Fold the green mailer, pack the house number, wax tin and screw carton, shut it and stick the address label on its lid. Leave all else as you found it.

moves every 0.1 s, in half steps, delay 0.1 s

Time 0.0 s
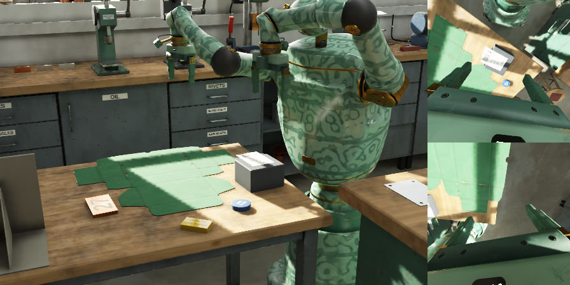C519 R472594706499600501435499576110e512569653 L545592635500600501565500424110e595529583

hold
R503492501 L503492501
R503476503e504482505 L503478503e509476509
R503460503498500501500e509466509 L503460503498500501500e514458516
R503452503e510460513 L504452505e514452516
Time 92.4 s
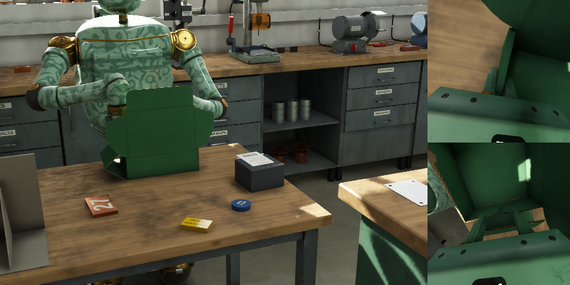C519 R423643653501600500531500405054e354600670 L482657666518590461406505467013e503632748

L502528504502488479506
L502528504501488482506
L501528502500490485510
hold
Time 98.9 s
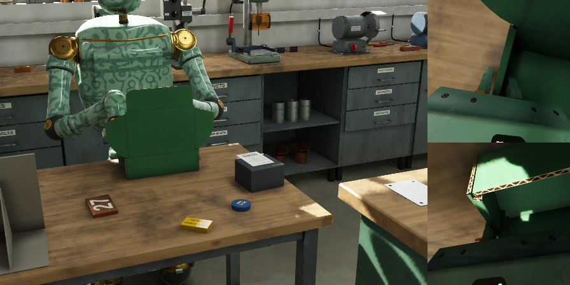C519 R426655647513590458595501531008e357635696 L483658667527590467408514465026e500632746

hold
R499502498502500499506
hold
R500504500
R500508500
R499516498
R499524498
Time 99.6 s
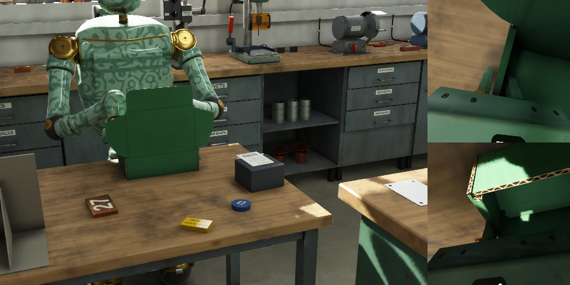C519 R425655647513590458595501531009e357635696 L483658667527590467408514465026e500632746

R499532498501502502500
R499534498502502504500
R497532499501504506500
R497530497497508512506
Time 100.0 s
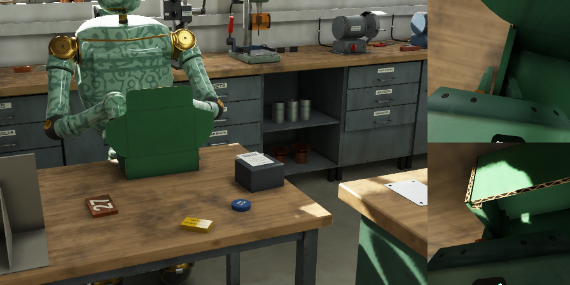C519 R425657647513590458595501531009e357635696 L483658667527590467408514464026e500632745

R494530496495510518500
R494530496494512520500
R494530496493512519506
R496530495492512517506
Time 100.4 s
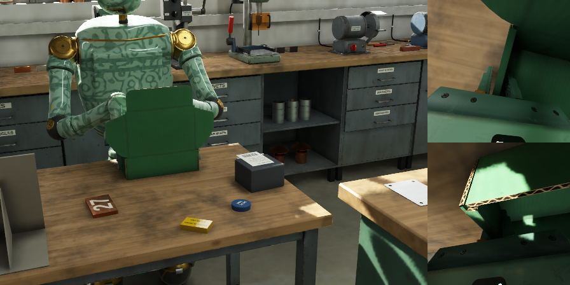C519 R425657647506590457595507529013e360635697 L483658667527590467408514464026e500632745

R496530495493510514506
R498530496493508510506
R498530496
R498528496494508507506
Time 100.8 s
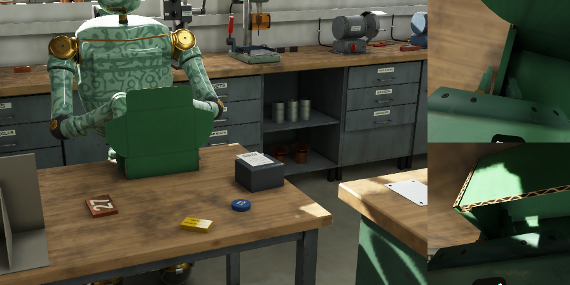C519 R424657647501590456596512527017e362635697 L483658667527590467408514464026e500632745

hold
hold
R498530496494506507510
R498530496495508509500
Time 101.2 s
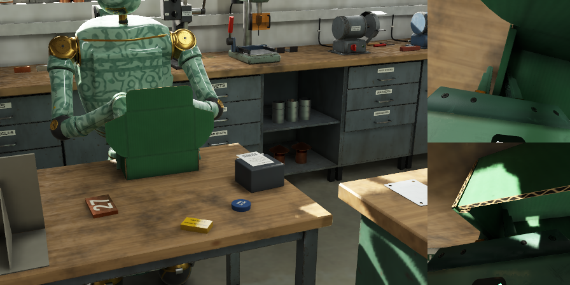C519 R424657647500590456596513526017e363635697 L483658667527590467408514464026e500632745

hold
hold
hold
hold
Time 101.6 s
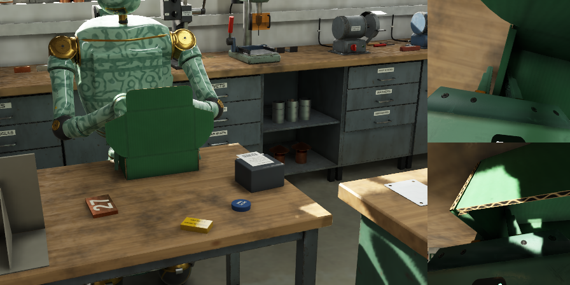C519 R424658647496590457595516525027e364635698 L483658667527590467408514464026e500632745

hold
R502510495491504500525 L497510497492494493526
R502492495491504500540 L496496495491494491540
R504464494494502492540 L493468494488498499540
R505434498498498486518 L491438495487502506520
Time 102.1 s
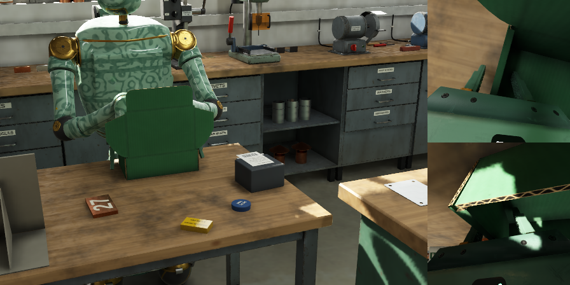C519 R424657647496590456596516525068e365636698 L482657666529590466408516463066e498633745

R506416504500494485500 L490418498491504509500
R509414505501494487505e543496507 L488414497494506511505
R509428500502496490500e551496512 L489428496496506511500
R511438500502496490500e516478477 L492440497495504509500e507478477
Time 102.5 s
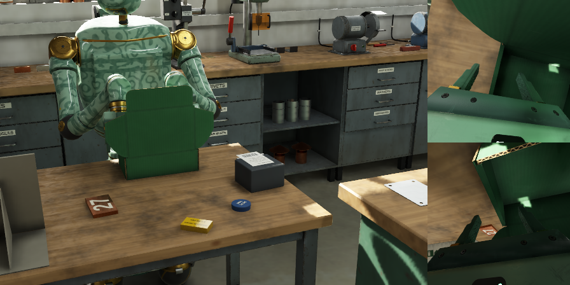C519 R426639647508590457596505529080e370635698 L480640665520590460406506466080e497631742

R508446503501496493500e462450430 L492444497496504506500e531464477
R502464504503498497500e455454435 L495462498498502505500e529468482
Re479478472
R501498502 L501498502
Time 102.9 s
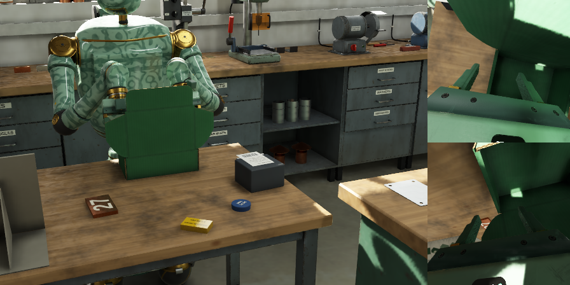C519 R427630647513590458595500530080e368627689 L478630665515589458405501468080e500625737

R501500502500498500500
L498500501
hold
hold
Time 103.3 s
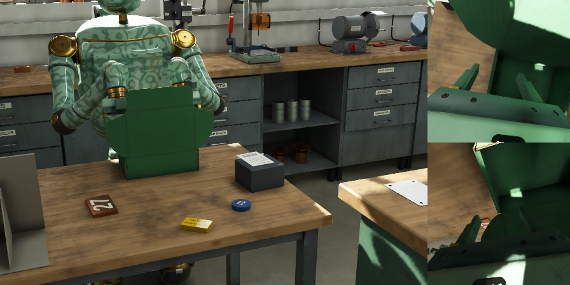C519 R427630647513590459595500531080e367627689 L478630665515589458405501468080e501625737

hold
R499500503
R498500505
hold
hold
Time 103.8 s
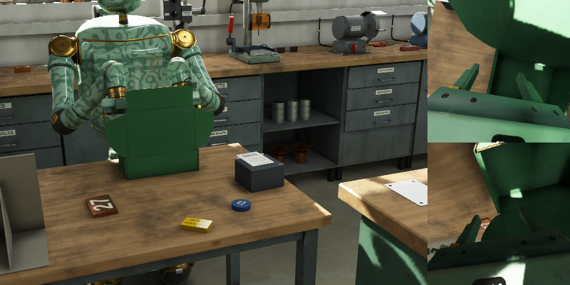C519 R427630648513590459595500531080e367627688 L478630665515589458405501468080e501625737

R456498500509532496503e426446443 L548500520e561482527
R410498501519566494507e364390408 L599500539e607470557
R384498502526580495500e356370424 L623500548e595480575
R378500502530586493503e371380457 L623500550e568494577
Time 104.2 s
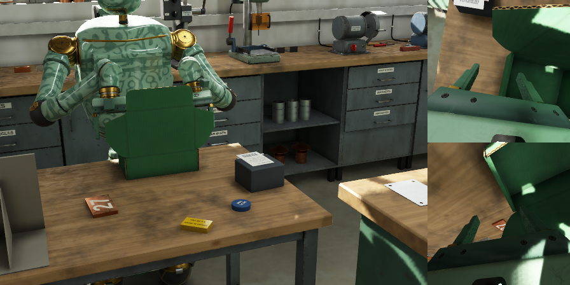C519 R415630648504593463600496500087e353616678 L492630670515589458405501468080e512622743

R377500500529588491500 L583498533502500499500e538498551
R378498498529588491503 L532498512
R392498489528588489500 L505500502
R421500476526588488503
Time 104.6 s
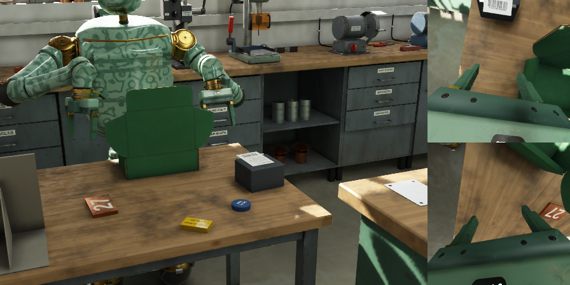C519 R389630647493598484579495439093e327596674 L507630675515589458405501468080e522621754

R477498449519588485500
R530500421510586478504
R558500404500586476500
R564500399493586475503e567516479
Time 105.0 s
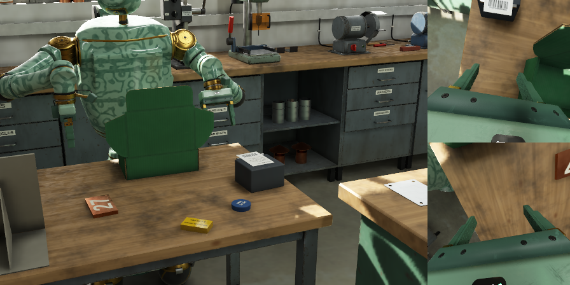C519 R387630634502600498524497403100e324591674 L507630675515590458405501468080e522621754

R568498399488586474500
R568500399488588474503
R568498399486588473500
R567500400486586473504
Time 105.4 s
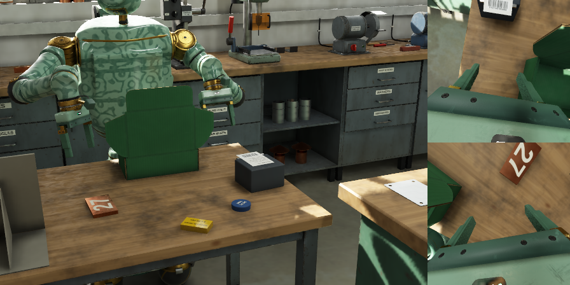C519 R401630612515598486459493409106e340593670 L507630675515590458405501468080e522621754

R568506399486586473500
R566516404487582475500
R549552429490560483500
R527590462491532491500
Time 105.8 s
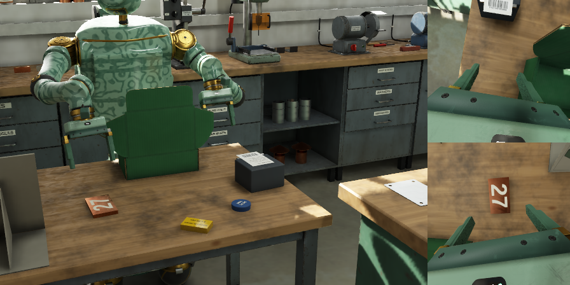C519 R415633591518593467413499451110e360591668 L507630675515590458405501468080e522621754

R509576485494514496500
R503532497
hold
hold
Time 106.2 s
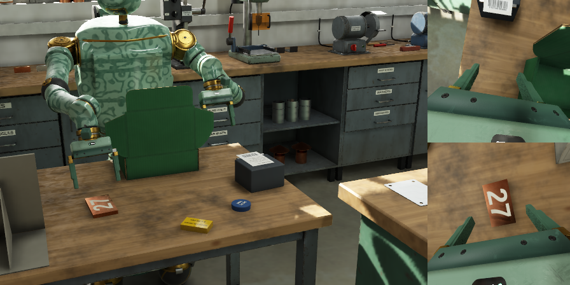C519 R417645588517592463408501460110e368594669 L507630675515590458405501468080e522621754

R502536495498498501491
R501570488
R501568493498500501500
R501544497
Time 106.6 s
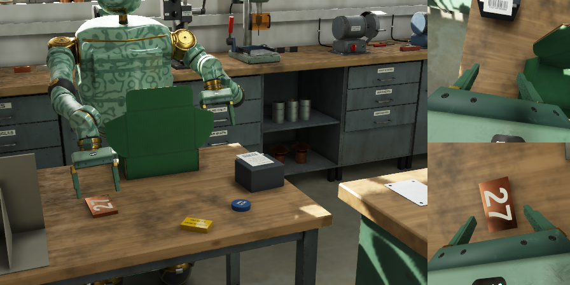C519 R417655587517591463409500459101e374595670 L507630675515590458405501468080e522621754

R498522501
hold
hold
R501498502500500500460
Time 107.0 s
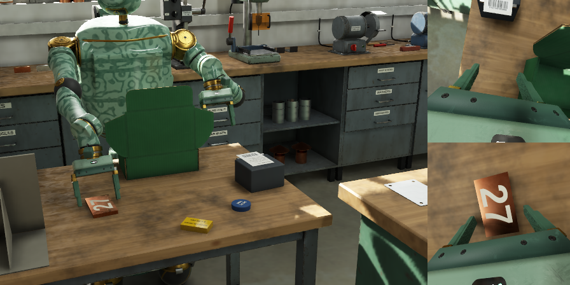C519 R417659586516591462409500459101e378595672 L507630675515590458405501468080e522621754

R501498502500500500460
R500500500500500500460
R500500500500500500460
R501498502500500500490
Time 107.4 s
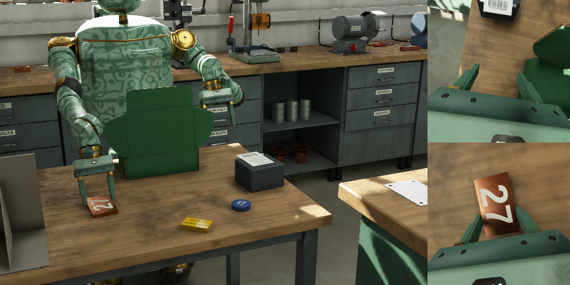C519 R417659586516591462409499459069e379594672 L507630675515590458405501468080e522621754

R501498502500500500490
R498498501500500500490
hold
hold
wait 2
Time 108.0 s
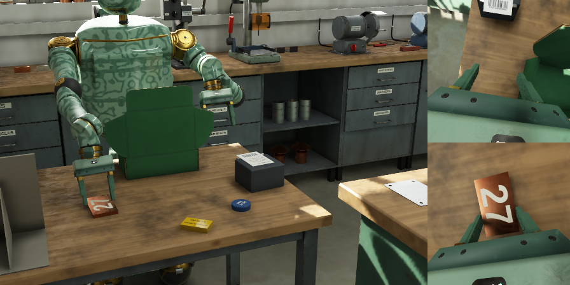C519 R417659586516591462409499459069e378594672 L507630675515590458405501468080e522621754

hold
hold
R500498500
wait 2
R500452500
R500406500
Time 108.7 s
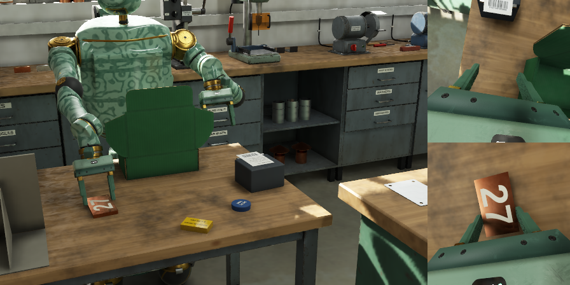C519 R417659586516591462409499459069e379594672 L507630675515590458405501468080e522621754

R493382510
R488382521e433480482
R472416541e413496491
R454460569
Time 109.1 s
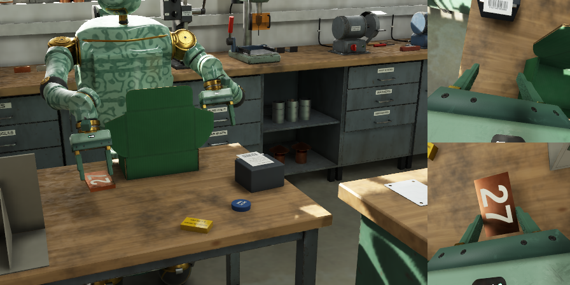C519 R416637588516591462409499459069e365592668 L507630675515590458405501468080e522621754

R442486585502502499500
R434494598
R433500605503502501500
R432502607
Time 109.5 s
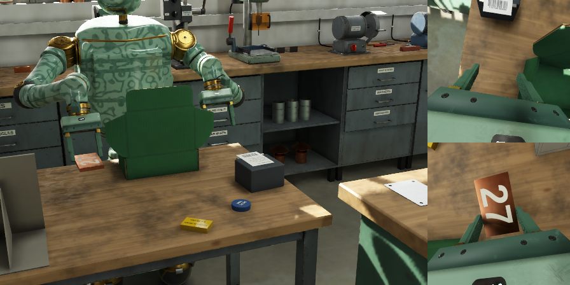C519 R405631605516591461408500460069e341598671 L507630675515590458405501468080e522621754

R431500606503502501500
R431500606
R432500607503502501500
R439500609
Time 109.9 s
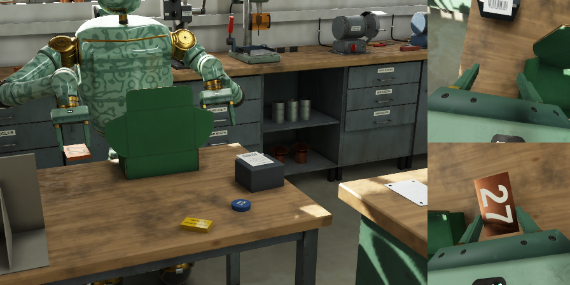C519 R390632628516591461408499462069e318598680 L507630675515590458405501468080e522621754

R469502602503502501500
R534502579503504501500
R589502556
R617500540
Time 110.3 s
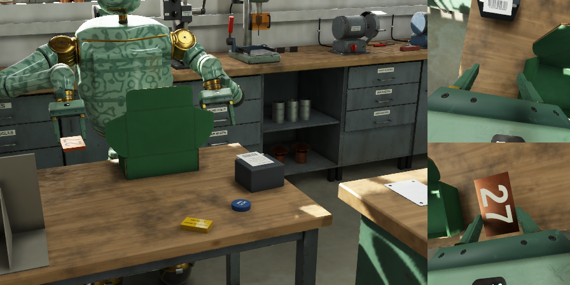C519 R386632648515591461407500464069e309595685 L506630676515590458405501468080e522621754

R619498534500502500500
R619498534
R618498532501502497500
R620498532e624504477
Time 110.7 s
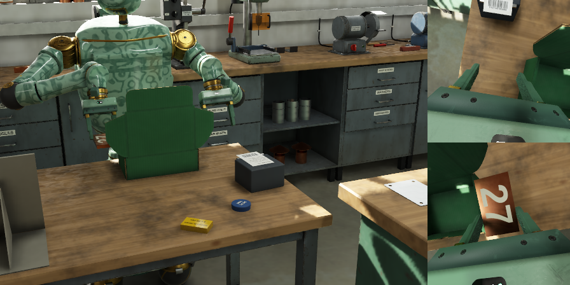C519 R412632656513591461406499465069e334599673 L507630675515590458405501468080e522621754

R620498533e627502489
R618498532499502498500e623498500
R618498532e621496511
R620500533e621496520
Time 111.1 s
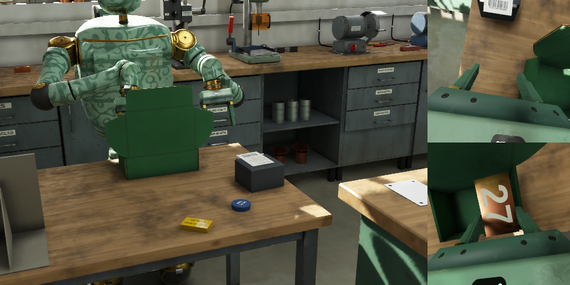C519 R438632662513591461406499467069e362598670 L507630675515590458405501468080e522621754

R603516528499502498500e599510530
R563558518
R526592508
R507604501
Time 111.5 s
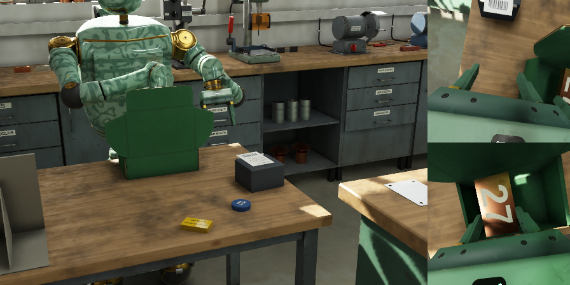C519 R459638668512591460405498469069e383601676 L507630675515590458405501468080e522621754

R500590500
R498568501
R497542499502500499512
R496520500502500499500
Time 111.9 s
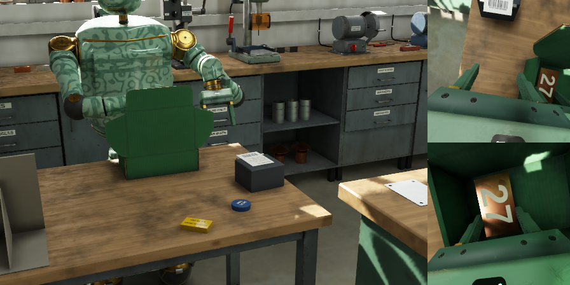C519 R460657668512591460405499468069e382611681 L507630675515590458405501468080e522621754

hold
R498500501
hold
hold
hold
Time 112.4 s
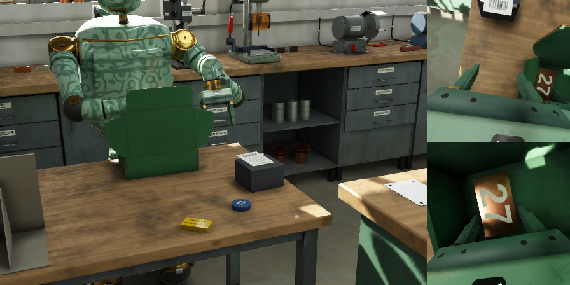C519 R460659668513591461405500468081e381613681 L507630675515590458405501468080e522621754

R500452500 L497466499516474517500e540424467
R498406501 L499432498532446532500e562356439
R492388501500492500500 L504416500539432537500e552328441
R480390505500484500500 L502416504542430540500e532336455
